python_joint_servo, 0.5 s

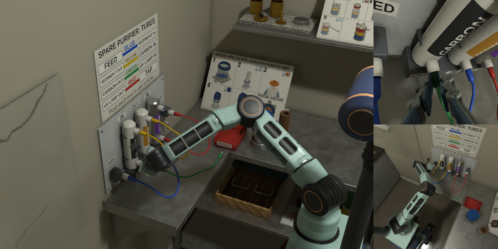R joints 27 61 68 92 71 -85 55, 696 -23 117, 53 -56 -64, -3 -77 64, 14. Torso joints 322. Base. Camera -30 1148 1189, 36 -76 -54, -90 -43 0
arm.servo_j([0.476, 1.062, 1.186, 1.610, 1.243, -1.477, 0.964])
arm.gripper.move(0.014)
torso.move(0.322)
base.move(0.000, 0.000, 0.000)

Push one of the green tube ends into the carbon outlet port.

arm.servo_j([0.499, 1.046, 1.190, 1.660, 1.224, -1.463, 1.003])
arm.gripper.move(0.000)
base.move(0.001, 0.000, 0.000)
